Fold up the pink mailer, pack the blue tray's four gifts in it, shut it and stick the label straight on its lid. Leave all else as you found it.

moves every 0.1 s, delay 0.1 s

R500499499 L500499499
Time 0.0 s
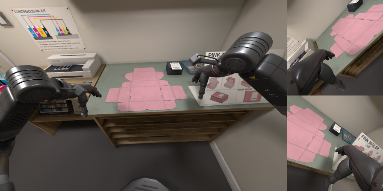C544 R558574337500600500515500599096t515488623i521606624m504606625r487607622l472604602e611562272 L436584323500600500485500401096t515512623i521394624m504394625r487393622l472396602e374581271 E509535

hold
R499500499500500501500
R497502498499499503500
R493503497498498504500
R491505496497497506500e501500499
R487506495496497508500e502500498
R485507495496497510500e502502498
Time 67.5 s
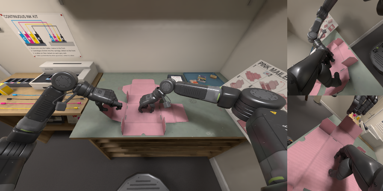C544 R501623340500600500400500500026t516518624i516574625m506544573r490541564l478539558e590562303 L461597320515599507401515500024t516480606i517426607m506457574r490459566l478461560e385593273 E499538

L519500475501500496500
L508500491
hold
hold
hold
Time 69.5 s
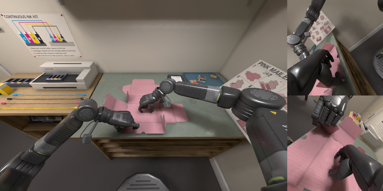C544 R501623340500600501400500500026t515518624i515575625m506544573r490541564l478539558e590562303 L479616308521597509402521499024t520480606i517426607m506457574r490459566l478461560e390606265 E499538

L500487522t495500500
L500489523t494499500
L500492524t493499500
L500496525
L500500526t493500500
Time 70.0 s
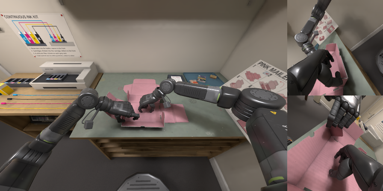C544 R501623341499600501400499500027t514518624i515576625m506544573r490541564l478539558e590562303 L479610318520597509402521499023t520480606i517426607m506457574r490459566l478461560e393603273 E499538

L500504525t494501501
L500507523t495502501
L500510520500501499500
L500510516t499503502
L499504505
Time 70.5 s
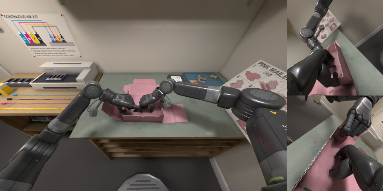C544 R501623340499600501400499500027t514518624i515576625m506544573r490541564l478539558e590562303 L479610329520598509402520499022t512479605i517426607m506457574r490459566l478461560e398601279 E499538

L498499495t501503502
L498496486t502503502
L499496479
L499498476t503501501
L499500476
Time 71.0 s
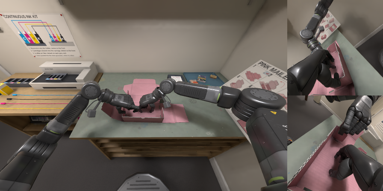C544 R501623340499600501400499500027t514518624i515576625m506544573r490541564l478539558e590562303 L479608326521597509402521500025t514481607i517426607m506457574r490459566l478461560e396601277 E499538

L500502479
L500502481
L500503483t501500499
L501500487500500500500t500499499
L501484498503499500500
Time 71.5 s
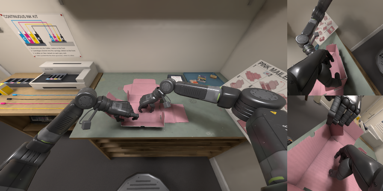C544 R501623340499600501400499500027t514518624i515576625m506544573r490541564l478539558e590562303 L479609315521597509402521500025t517481608i517426607m506457574r490459566l478461560e392603271 E499538

L500468512506499500500
L500474531508499500500
L500490547508498500500
L501499555507498500500
L500500556507498500500
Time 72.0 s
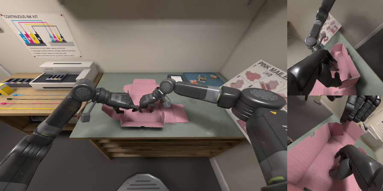C544 R501623340499600501400499500027t514518624i515576625m506544573r490541564l478539558e590562303 L479600326521596519402521500024t517481607i517426607m506457574r490459566l478461560e394599278 E499538

L500500556508499500500
L500501555508499500500
L500501556509498500500
L500501556509498500500
L500501556509498500500
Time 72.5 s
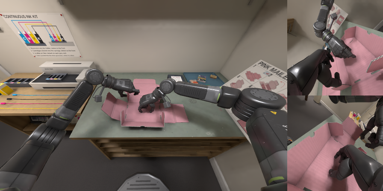C545 R501623340499600500400499500027t514518624i515576625m506544573r490541564l478539558e590562302 L478601355520593532402521500024t516481607i517426607m506457574r490459566l478461560e404595288 E499538

L500505554508498500500
L500518550
L500528541503499501500
L500522525
L500508509
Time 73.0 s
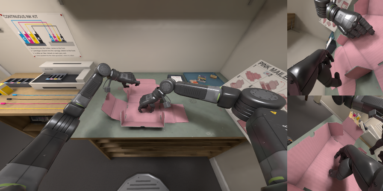C545 R501623340499600500400499500027t515518624i515576625m506544573r490541564l478539558e590562302 L478607382519589541402521500024t516481607i517426607m506457574r490459566l478461560e417590297 E499538

hold
hold
hold
hold
L502522500500502500500
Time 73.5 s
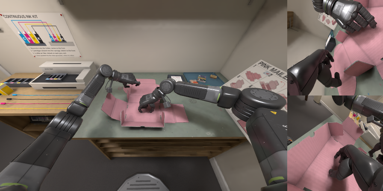C545 R501623340499600500400499500027t515518624i515576625m506544573r490541564l478539558e590562302 L478609384519589542402521500024t516481607i517426607m506457574r490459566l478461560e419590298 E499538

L504540499500503500500
L504534495
L502510492
L500496491
L500492490
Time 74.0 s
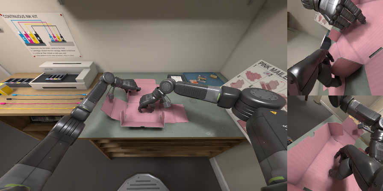C545 R501623340499600500400499500027t515518624i515576625m506544573r490541564l478539558e590562302 L479621382520589542402521502024t516481607i517426607m506457574r490459566l478461560e420595295 E499538

L501489490
L501489489
L501488486t502499499
L501487483t503499499
L500487480t505499499
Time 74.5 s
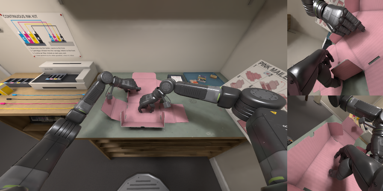C545 R501623340499600500400499500027t515518624i516576625m506544573r490541564l478539558e590562302 L480615377520589542402521503024t513480607i517426607m506457574r490459566l478461560e416596293 E499538

L501487479
L500490478t506500499
L500493477t507500500
L500497475t507500500
L500500475t508501500
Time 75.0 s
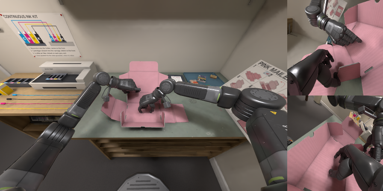C545 R501623340499600500400499499027t515518624i516576625m506544573r490541564l478539558e590562302 L479609367520588542402520503023t514479605i517426607m506457574r490459566l478461560e410598290 E499538

L500504476t508501501
L500507478
L500510481499500499500t507502501
L500511484t506502502
L500511489l501501500
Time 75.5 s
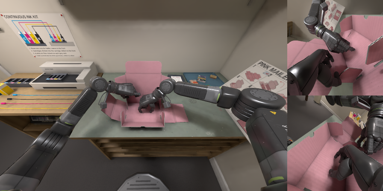C544 R501623340499600500400499500027t514518624i516576625m506544573r490541564l478539558e590563303 L479609357520588543402520503023t516479605i517426607m506457574r490459566l478461560e405601284 E499538

L500509495t506502502
Lt506503502
hold
hold
hold
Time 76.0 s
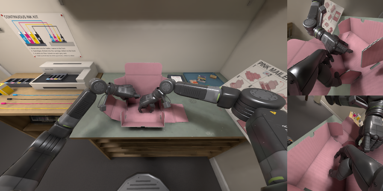C544 R501623340499600501400499500027t514518624i515577625m506544573r490541564l478539558e590563303 L479609355520588543402520503023t517480606i517426607m506457574r490459566l479461560e403602283 E499538

hold
R503499499
R503487499 Ll500499500
R502480499496505504500 Lt505503502
R502480499493509509500t501498500i500501500m500500501r500500502l501500501
R503484499491512511500
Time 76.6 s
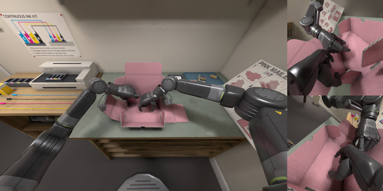C545 R502618339496600496400496504032t515514624i515580626m506544573r490541564l478539558e591561302 L479609354519588543402520503023t517480606i517426607m506457574r490459566l479461560e403602282 E499538

R503485500490512511500t500499500m500500501r500499501
R503485500490512511500
R503485499491512512500e515503490
R503486498491512512500 Ll499501500
R503486498491512511500 Lt504503502
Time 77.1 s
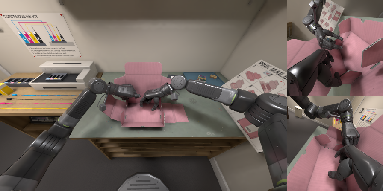C545 R502610338474595483406479528034t515513624i515580625m506544574r490540566l479539559e599563297 L479609354519588543402520503024t517480606i517426607m506457574r490459566l479461559e403602282 E499538

R504487498490512511500
R505488498490512511500
R506489496491512511500 Lt504503502
R507489495491512511500
R508491494490512511500
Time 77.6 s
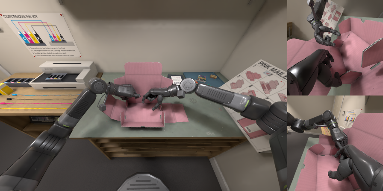C545 R504603337451584476420468551034t515513624i515580625m506544574r490540566l479539559e607566290 L479609354519588543402520503024t517480606i517426607m506457574r490459566l478462559e403602282 E499538

R509492493491512511500 Ll500499501
R510493492491512511500 Lt504502502
R510494492491512512500 Ll501499501
R510494491490512512500
R511495490490512511500
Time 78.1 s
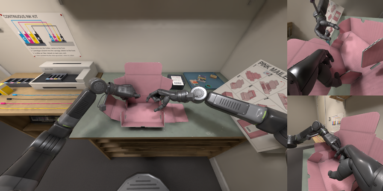C545 R508599333430568477441464573034t515513624i515580625m506544574r490540566l479539559e616570280 L479609354519588543402520503024t516480606i517426607m506457574r490459566l479461560e403602282 E499538

R511495491491511511500
R511496491491511511500
R510497491491512511500
R511499490490512511500
R511501490490512511500 Ll500501500
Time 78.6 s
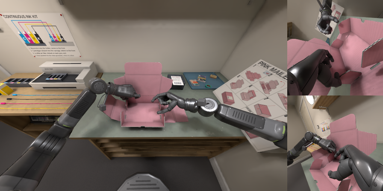C545 R514596328414549484465468588034t515513624i515580625m506544574r490540566l479539559e623573268 L479609354519588543402520503024t516480606i517426607m506457574r490459566l479461560e403602283 E499538

R512502490491512511500
R511503491491512511500
R511504491491511511500 Ll499500500
R511505491491511512500
R511508492491511511500
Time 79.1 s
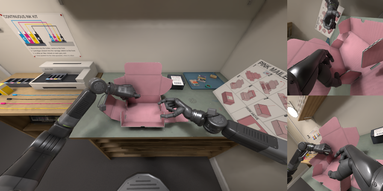C545 R520597324404529497491480598034t515513624i515580625m506544574r490540566l479539559e627580254 L479609354519588543402520503024t516480606i517426607m506457574r490459566l479461560e403602283 E499538

R506518499494507507500
R501527507 Lt505502502
R498523512499501500500e488524499 Ll500499499
R498511514e493510507
R498503516499500500500e496501513
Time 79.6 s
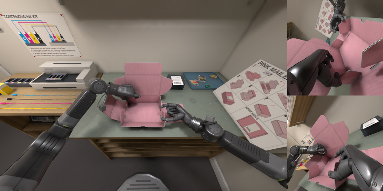C544 R522605326402521504501487599034t515513624i515580625m506544574r490540566l479539559e623593244 L479609354519588543402520503024t516480607i517426607m506457574r490459566l478461559e403602283 E499538

R499502519498500500500e497498516 Ll501500500
R499504520498500499500e496499516 Ll501500501
R499506520498500499500
R499508519498500500500t495501500
R499509516497500500500t493502500
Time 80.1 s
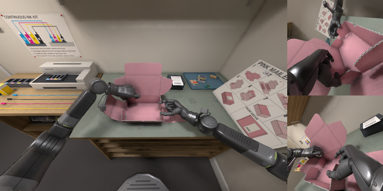C544 R522607335402521503501490599035t521512625i515580625m506544574r490540566l479539559e621593252 L479609354519588543402520503024t516480607i517426607m506457574r490459566l479461559e403602283 E499538

R498510510493500499500t491501499 Lt505502501l500501501
R498511505490500499500t489500499
R499511502488500499500t487499499
R499511500488500500500t486498499
R500511500492500499500t485498499
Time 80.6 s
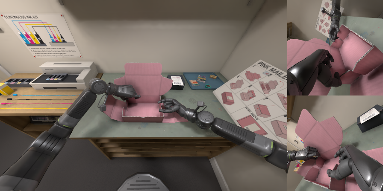C544 R522609339402520500501505600031t520515624i517579626m506544574r490540566l479539559e622587260 L479610354519588543402520503024t517480606i517426607m506457574r490459566l479461560e403602283 E499538

R500511500496500499500t486497499i498503500
Rt485497499i497504500 Ll499500499
R499511499i496505499
Rt484498499i495505499 Ll500499499
Rt484498499
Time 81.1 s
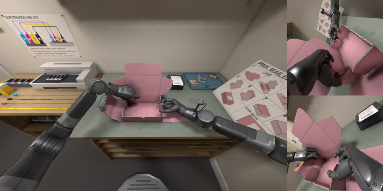C544 R522609339402520499501509600032t518513624i518578626m506544574r490540566l479539559e623583262 L479610355520588543402520503024t517480606i517426607m506457574r490459566l478461559e403602283 E499538

Rt483498498i495506499 L498497501496500499500
Ri495506499 L495477498493501498500
Rt483499498i494507500 L486463495492501497500l500500501
Rt483499498 L471464491491501498500t497499499
R500512500499500500500t483499498i493508500 L459472489491502499500t496499499
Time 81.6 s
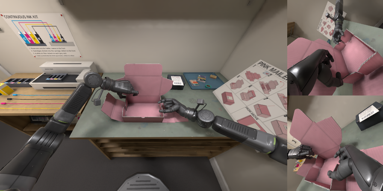C544 R522609339402520499501509600033t516512624i517578626m506544574r490540566l479539559e623583262 L476600352522591535403522502025t521482608i517426607m506457574r490459566l479461559e402598285 E499538

R500512501502500499500i493508499 L454477488491502498500t496499499
R500513502504500499500t483499498 L454480488491502498500
R500513503505500500500i494509499 L452482488491502499500
R501513502504500500500i495510498 L452489490491502499500e477485488
R501514501 L451501493490502499500
